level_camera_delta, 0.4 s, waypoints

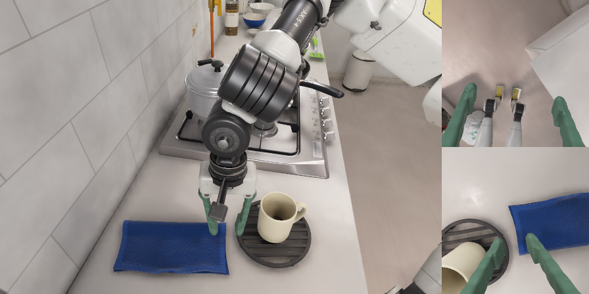R 13 500 303, 0 100 -8, -100 0 1, 36. L 323 420 15, 0 100 0, -55 0 84, 124. Camera 1456, 0 67 74, 100 0 0

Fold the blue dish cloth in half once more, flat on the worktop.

R497531496500500500490 L500499499500500500500
